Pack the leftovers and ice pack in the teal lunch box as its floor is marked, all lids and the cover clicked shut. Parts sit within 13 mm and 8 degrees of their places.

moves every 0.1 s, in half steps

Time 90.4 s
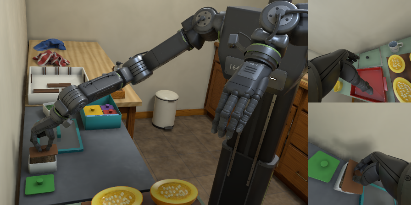C523 R425641451500600500401500489011t513523604i521546606m505547605r492536547l482535542e496585512 L544559368500600500561500579080t513510603i518411604m503410605r489410602l476412586e633504371

hold
hold
hold
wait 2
R498508501498504501500
R496520502496506500500
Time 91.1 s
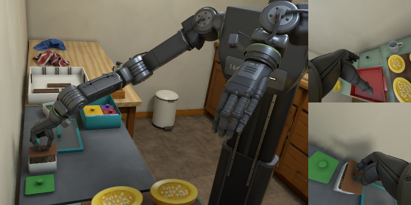C523 R424642451500600499400500491011t513523605i520546606m505547605r492536547l482535542e496585512 L544559368500600500561500579080t513510603i518411604m503410605r489410602l476412586e633504371

R496528502496506500500
R500530500
R501524502
R503520501
R503518501
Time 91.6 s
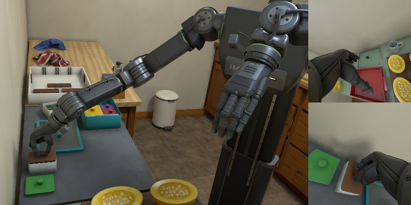C523 R424648451500600498400500493011t513523605i520546606m505547605r492536547l482535542e497586509 L544559368500600500561500579080t513510603i518411604m503410605r489410602l476412586e633504371

R503518501
R503518501
R503520501
hold
R503520501
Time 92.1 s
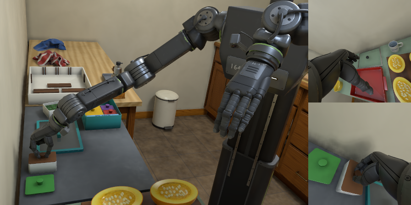C523 R424649451500600497400500493011t513523604i520546605m505547605r492536547l482535542e498587508 L545559368500600500561500579080t513510603i518411604m503410605r489410602l476412586e633504371

Rt501513497i499493498m500496498
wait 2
R504486503
R506450511502504499500
R509414529502510499500e485478561
R516388558500520500500
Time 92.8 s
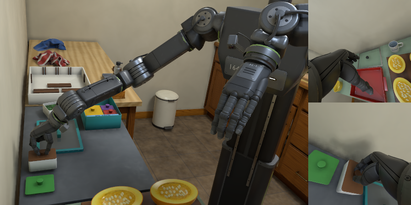C523 R424644452500600498400500495011t512523605i521546606m505547605r492536547l482535542e497586511 L544560368500600500561499579080t513510603i518411604m503410605r489410602l476412586e633504371

R529396589500528500500
R535416613500538500500
R536446628500544500500
R536470636500548500500e510460602
R536486640502550499500e502432604
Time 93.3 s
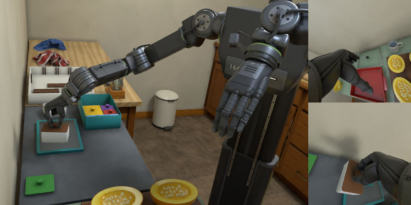C523 R430629473499600497402500520011t512524605i521546606m505547605r492536547l482535542e497580532 L545559369500600500561500579080t513510603i518411604m503410605r489410602l476412586e633504371

R538492644502550499500e490400602
R539494645502550499500e480372593
R542494646502550499500t503512496i498492496m500495497e469342572
R542494646502552499500e459314541
R541494644502552499500e447288495
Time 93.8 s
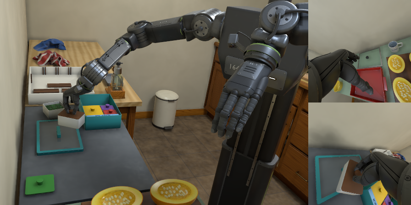C523 R437629502498600497414500552011t513523604i521546605m505547605r492536547l482535542e494554550 L544559369500600500562500579080t513510603i518411604m503410605r489410602l476412586e633504371

R541496642502552499500e447298454
R540494643502552499500
R541490644502552499500
R540490647502552499500
R540490651502554499500
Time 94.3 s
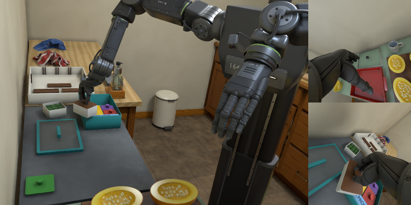C523 R444629529498600498437501578010t513523604i521546605m505547604r492536547l482535542e487522543 L544559368500600500561500579080t513510603i518411604m503410605r489410602l476412586e633503371

R540492651502554499500
R541494649502552499500
R539494645502552499500
R539494645503552501500e504490498
R539494641503550501500
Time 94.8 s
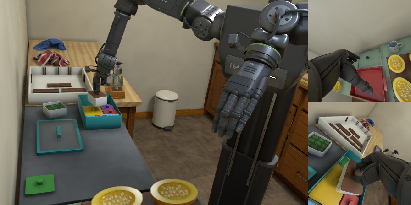C523 R451629558498600498468501595010t513523604i521546605m505547604r492536547l482535542e488516542 L544559368500600500561500579080t513510603i518411604m503410605r489410602l476412586e633503371

R535494627503544501500
R530494604503536501500
R520494569502524499500
hold
R505496513500506500500
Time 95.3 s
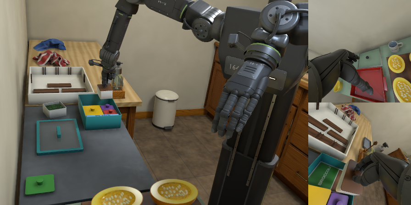C523 R456629577498600499491501600010t513523604i521546605m505547604r492536547l482535542e489517543 L544559369500600500561500579080t513510603i518411604m503410605r489410602l476412586e633504371

hold
hold
hold
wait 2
R505504502502498504500
R507512501501496506500t501513497i497492497m500497499
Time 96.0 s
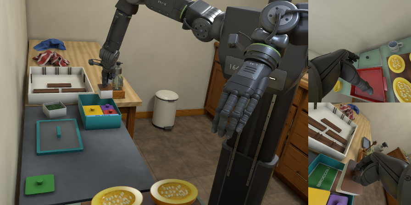C523 R456629578497600500492500600010t513523604i521546605m505547604r492536547l482535542e489517543 L544559368500600500561500579080t513510603i518411604m503410605r489410602l476412586e633504371

R507524501
R505534502
R503540501
R503544501
R504548500
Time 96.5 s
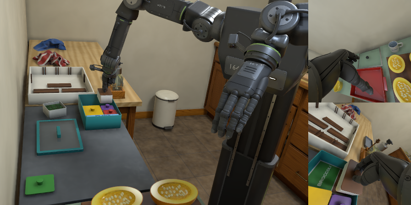C523 R457636578495600500490500599011t513524604i520547605m505547605r492536547l482535542e489523546 L544559368500600500561500579080t513510603i518411604m503410605r489410602l476412586e633504371

R506550503
R508548502
R508542502
R507532501
R505524502
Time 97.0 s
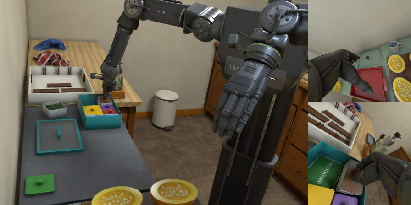C523 R457645578495600500490500600011t513524604i520547605m505547605r492536547l482535542e490533550 L544559368500600500561500579080t513510603i518411604m503410605r489410602l476412586e633504371

R503514501
R503508501
hold
hold
hold
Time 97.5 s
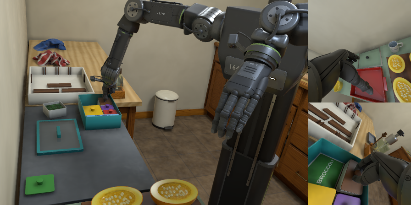C523 R457648578495600500490500599011t513524604i520547605m505547605r492536547l482535542e491535551 L544559368500600500561500579080t513510603i518411604m503410605r489410602l476412586e633504371

R503498501
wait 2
R503500501t500506499i499496499m500498499
R504502500t501500500i500499500m500499500
Rt500499500i500501500m500501500
Rt500498500i500502500m500502500
Rt500498500i500503500m500503500
Rt500497500i500503500m500504500
R503502501t500492500i501513500m500512500r500498502l500499503
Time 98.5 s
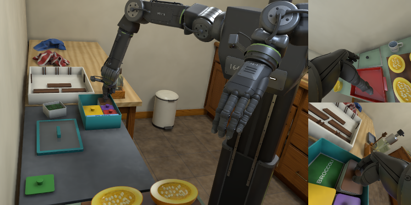C523 R457648578495600500490500599014t513522604i520549605m505550605r492536547l482535542e491536551 L544559368500600500561500579080t513510603i518411604m503410605r489410602l476412586e633504371

Rt499491500i500514499m500513500r500499502
Rt499491500i500514499m500512500r500498506l501498505
Rt499493500i499508499m500508500r500500504l501499503
R502488492500496500500t499488500i499505501m500510501r500499502
R499460478500490500500t499484499i500505501m500513500r500500502l500500501
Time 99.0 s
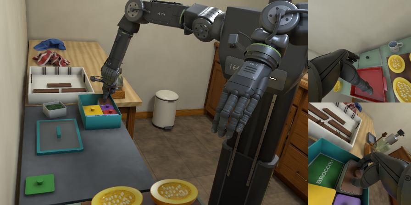C523 R457648578495600500490500599039t513513604i520565605m505565604r492535552l482533547e491535551 L544559368500600500561500579080t513510603i518411604m503410605r489410602l476412586e633504371

R496440455500480500500t500489500m500509500l500500501
R491438425500468500500t500500501m500501500
R487452402502458499500t500507501m500495501r500500502l500500501
R484472388502452499500l500500501
R482486384502450499500l500500501
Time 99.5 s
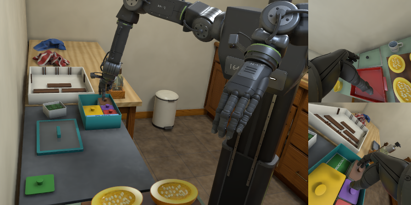C523 R455638564496600500469499595048t512508605i520568605m505569605r492534555l482533549e489525547 L545559368500600500561500579080t513510603i518411604m503410605r489410602l476412586e633504371

R481494383500448500500
R480496381500448500500e496512497
R482498380500448500500l501500501
R482498380500448500500
R482498380500448500500
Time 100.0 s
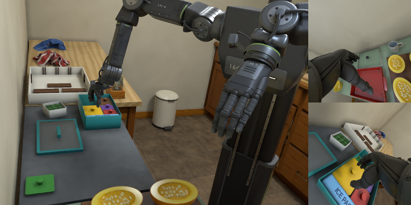C523 R450638540497600500437498578046t512510605i520568605m505568606r492534555l482533550e489527547 L544559368500600500561500579080t513510603i518411604m503410605r489410602l476412586e633503371

R483498382500448500500
R483498382498448501500
R483498382498448501500
R483498382500448500500
R483498382500448500500
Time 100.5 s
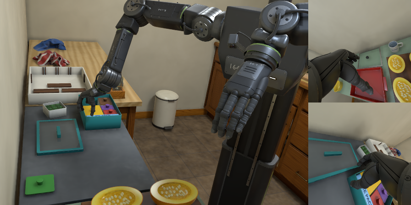C523 R446638516497600499414498551046t512510605i520568605m505568606r492534555l483533550e490537549 L544559368500600500561500579080t513510603i518411604m503410605r489410602l476412586e633503371

R481498383500448500500
R482500380500446500500
R482500380500446500500
R482500380500446500500
R482500380500448500500
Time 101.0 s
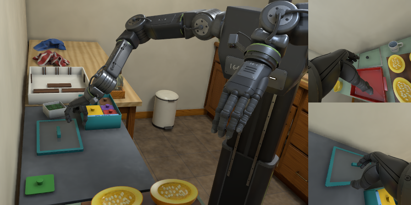C523 R442638493499600499401499517046t512510605i520568605m505568606r492534555l483533550e493555549 L544559368500600500561500579080t513510603i518411604m503410605r489410602l476412586e633503371

R482500380500448500500
R484500379500448500500
R484498379500446500500
R484498379498446501500
R484498379498446501500
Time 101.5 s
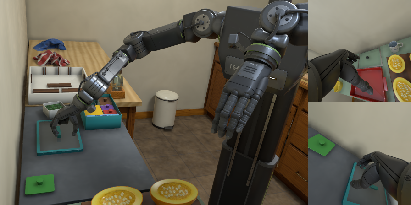C523 R438638469499600500402499481046t512510605i520568605m505568606r492534555l483533550e493568538 L544559368500600500561500579080t513510603i518411604m503410605r489410602l476412586e633503371

R484500379500446500500
R482500380500448500500
R484502379500448500500
R484506379500448500500
R484518379500446500500
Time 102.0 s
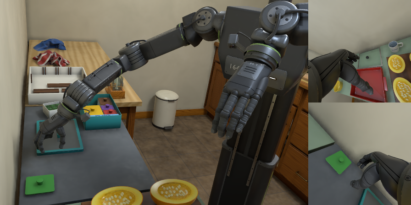C523 R433638445500600500415500447046t512510605i520568605m505568606r492534555l483533550e490575521 L544559368500600500561500579080t513510603i518411604m503410605r489410602l476412586e633503371

R485532390500452500500
R488552415498464501500
R493554447498476501500
R499540473
hold
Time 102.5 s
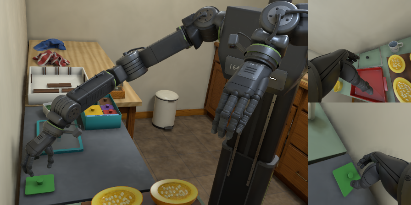C523 R430647429500600500430501428046t512510605i520568605m505568606r492534555l483533550e491578501 L544559368500600500561500579080t513510603i518411604m503410605r489410602l476412586e633503371

hold
hold
hold
hold
hold
R502518504t500505500i500495500m500495500
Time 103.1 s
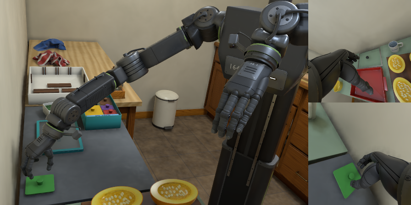C523 R430648429500600500431500428046t512510605i520568605m505568606r492534555l483533550e491579500 L544559368500600500561500579080t513510603i518411604m503410605r489410602l476412586e633503371

R502536504
R502546504i500495500m500495500
R503544501t500504500i500495500m500494500
R503534501t500505500i500495500m500494500
R503524501i500495500m500494500
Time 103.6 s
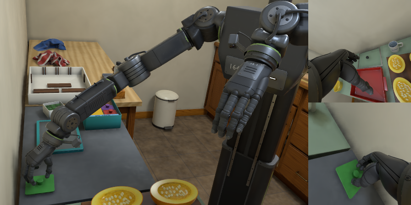C523 R430656429500600500431500428031t512517605i520561605m505560606r492534555l483533550e494581494 L544559368500600500561500579080t513510603i518411604m503410605r489410602l476412586e633503371

Rt500505500i500495500m500494500
R504504503t500505500i500495500m500494500
Rt500505500i500495500m500494500
Rt500506500i500495500m500494500
Rt500506500i500495500m500494500
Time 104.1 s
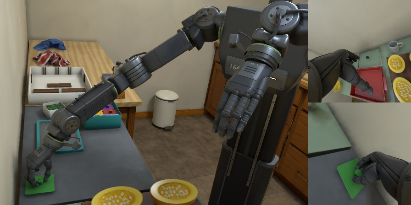C523 R430658429500600500430500428017t513523605i520553605m505552606r492534555l483533550e494581493 L545559368500600500561500579080t513510603i518411604m503410605r489410602l476412586e633503371

Rt500507500i500495500m500499500
Rt500502499i500494500m500500499
Rt500505499i500499500m500497499
R503482505t501509498i499497499m500494498l500500499
R500448512500504500500t501513496i499496497m500492497r500500498l500500498
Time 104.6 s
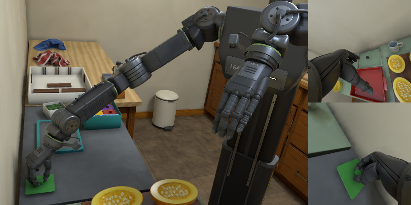C523 R430657429500600500430500428012t513525605i520550606m505550606r492534555l483533550e494581493 L545559368500600500561500579080t513510603i518411604m503410605r489410602l476412586e633503371

R494420535500510500500t501515495i498494497m500492496
R487408569500520500500m499493497r500500498l500500498e468468609
R483420603500528500500t501514496r500500498l501500498e474464619
R476442627500536500500r500500498e484464616
R472464641500540500500e493466607
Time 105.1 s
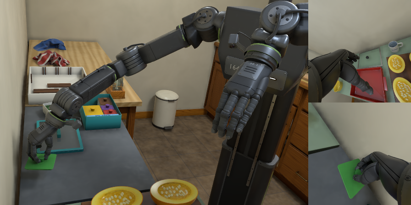C523 R427643443500600500421500438010t513526605i519550605m505549605r492534552l483533547e489576514 L545559368500600500561500579080t513510603i518411604m503410605r489410602l476412586e633503371

R470482644500542500500r500500498l500500498
R469492647500542500500
R469496647500544500500
R469496647500544500500t500513496r499500498l500500498
R469496647500544500500
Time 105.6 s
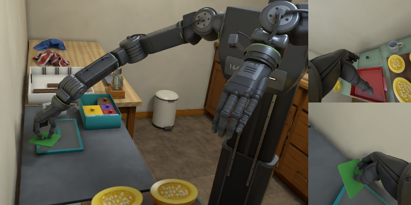C523 R421641472500600500407500464010t513526605i519550605m505549605r492534550l482533545e490569532 L544559368500600500561500579080t513510603i518411604m503410605r489410602l476412586e633504371

R469496647501542502500
R470498649501542502500i500494498r500501498l500501499
R469498647501542502500
R469498647500542500500
R469496647502544499500
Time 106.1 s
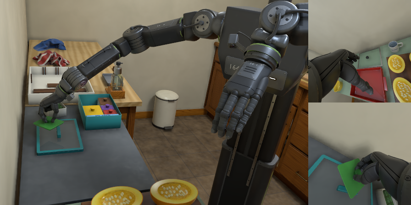C523 R414641501500600500400500493010t513526605i520550605m505549605r492535547l482534543e492561543 L544559368500600500561500579080t513510603i518411604m503410605r489410602l476412586e633504371

R469496647502544499500
R472496648502544499500
R472498648501542502500
R471496646501542502500
R469496647501542502500
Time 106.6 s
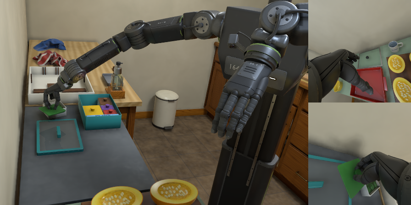C523 R408641531500600499402500522010t513526605i520549605m505549605r492535547l482534543e492558546 L544559368500600500561500579080t513510603i518411604m503410605r489410602l476412586e633504371

R471496637501540502500
R477498620503536501500
R485500588502528499500
R494500551
hold
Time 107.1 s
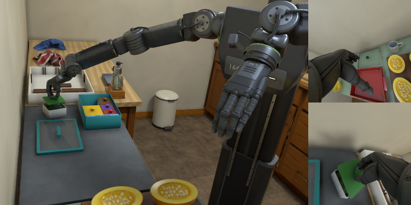C523 R403641553500600500410500544010t513526605i520549605m505549605r492535547l482534543e492564541 L544559368500600500561500579080t513510603i518411604m503410605r489410602l476412586e633504371

hold
hold
R504498500501500502500
hold
hold
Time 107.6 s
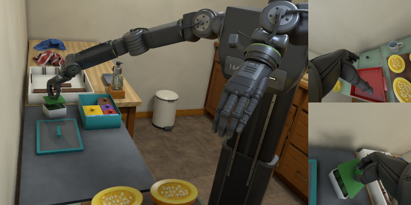C523 R403641554500600500410500545010t513526605i520549605m505549605r492535547l482534543e492564540 L544559368500600500561500579080t513510603i518411604m503410605r489410602l476412586e633504371

hold
hold
Rt499513496r500501500l500501500
R504496500
R506494499
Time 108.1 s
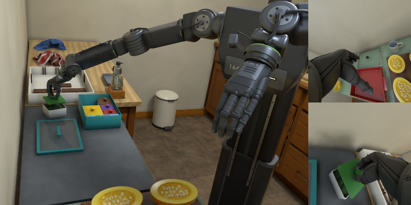C523 R402641554500600500410500545010t512526605i520549605m505549605r492535547l482535543e492564540 L544559368500600500561500579080t513510603i518411604m503410605r489410602l476412586e633504371

hold
hold
hold
hold
R504508498499498498500
R505520497500496496500
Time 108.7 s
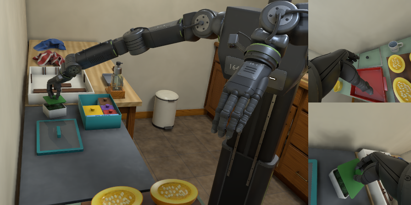C523 R403641554500600500410500544010t512526605i520549605m505549605r492536547l482535543e492564541 L544559368500600500561500579080t513510603i518411604m503410605r489410602l476412586e633504371

R507528496
R505528497
R505524497
R507518496e481518424
R509512495e484510438
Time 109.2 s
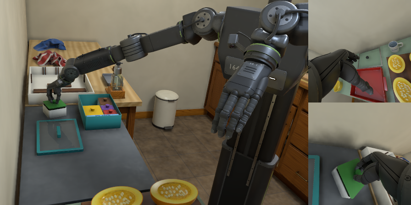C523 R403647553502600500410502543010t512527605i520549605m505549606r492536547l482535543e490569530 L544559368500600500561500579080t513510603i518411604m503410605r489410602l476412586e633504371

R509506495e488504457
Re494502481
hold
R505498502
hold
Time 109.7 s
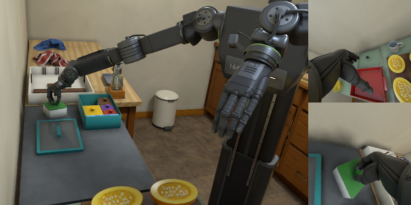C523 R403648553502600500410501543010t512527605i520549605m505549606r492536547l482535543e488570525 L544559368500600500561500579080t513510603i518411604m503410605r489410602l476412586e633503371

hold
Rt501513496i498494498r500501499
hold
Re503502514
hold
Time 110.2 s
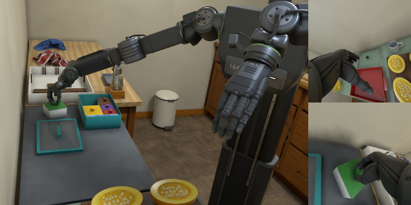C523 R404648553502600500410502543010t512527605i520550605m505549605r492536547l482535543e488570526 L544559368500600500561500579080t513510603i518411604m503410605r489410602l476412586e633503371

R505498502
R507502501
R508504498e498504488
Re497504486
hold
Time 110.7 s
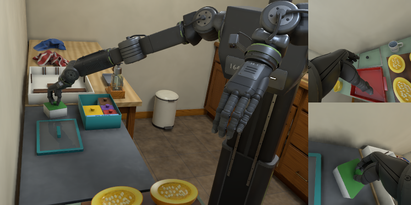C523 R404648553502600500410501543010t512527605i520550605m504549605r492536547l482535543e489570526 L545559368500600500561500579080t513510603i518411604m503410605r489410602l476412586e633503371

hold
hold
hold
hold
hold
hold
R506504499
R506506499
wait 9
R506510499
R509514500e504504511
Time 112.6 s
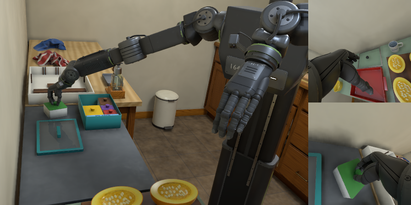C523 R404648552501600500410501543010t512527605i520550605m504549605r492536547l482535543e489570526 L545559368500600500561500579080t513510603i518411604m503410605r489410602l476412586e633503371

Re505502513
R509514500
R509514500
hold
Rt502513496
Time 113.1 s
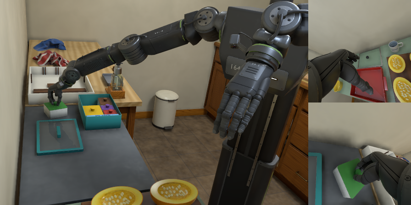C523 R404648552501600500410501543010t512527604i520550605m505549605r492536547l482535543e489570528 L545559368500600500561500579080t513510603i518411604m503410605r489410602l476412586e633504371

hold
hold
hold
R500496500
R497478499499498498500
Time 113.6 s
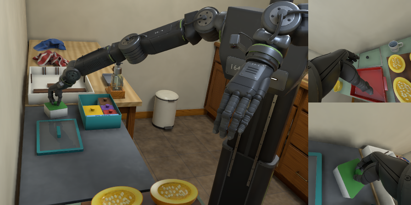C523 R404648552502600500410501543010t512527605i520550605m505549605r492536547l482535543e489569529 L545559368500600500561500579080t513510603i518411604m503410605r489410602l476412586e633504371

R496464502
R499452503
R505460502500500500500
hold
hold
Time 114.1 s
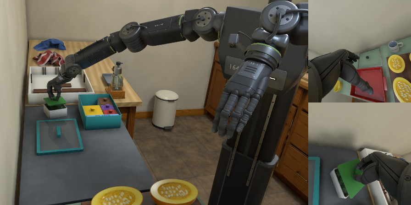C523 R404642553502600500409502542010t513527605i520550605m505549605r492536547l482535543e489560538 L545559368500600500561500579080t513510603i518411604m503410605r489410602l476412586e633504371

hold
hold
hold
hold
R504496500500500500500
